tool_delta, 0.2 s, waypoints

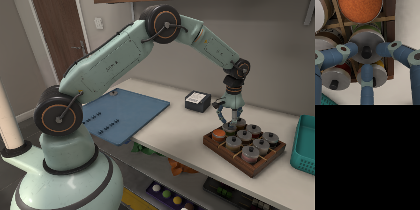R 290 507 711, 3 100 1, 6 -1 100, 29, tips 0 -23 146, 19 11 146, -20 11 146. Base. Camera 605, -3 49 87, 100 6 0

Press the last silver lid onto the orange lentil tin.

R499500486501500500503t500499500i501502501m499501500
